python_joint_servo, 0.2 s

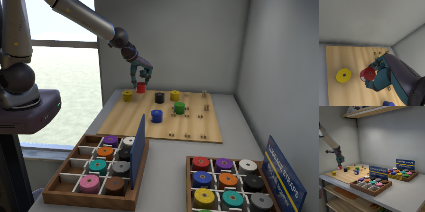R joints 27 19 46 111 6 21 -32, 501 167 103, 0 0 -100, 76 65 0, 26, tips 15 18 124, 15 74 126, 7 44 64, -10 41 59, -22 41 53. Torso joints 597. Base. Camera 576 -857 455, 1 91 -41, 100 0 2
arm.servo_j([0.465, 0.332, 0.804, 1.940, 0.104, 0.373, -0.552])
arm.gripper.move(0.026)
arm.move_thumb(0.015, 0.018, 0.124)
arm.move_index(0.015, 0.074, 0.126)
arm.move_middle(0.007, 0.044, 0.064)
arm.move_ring(-0.010, 0.041, 0.059)
arm.move_little(-0.022, 0.041, 0.053)
torso.move(0.597)
base.move(0.000, 0.000, 0.000)

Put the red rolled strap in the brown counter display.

arm.servo_j([0.901, 0.285, 1.046, 2.043, 0.298, 0.436, -0.883])
arm.gripper.move(0.012)
arm.move_thumb(0.015, 0.025, 0.123)
arm.move_index(0.016, 0.066, 0.125)
arm.move_middle(0.007, 0.045, 0.065)
arm.move_ring(-0.010, 0.041, 0.058)
arm.move_little(-0.022, 0.042, 0.052)
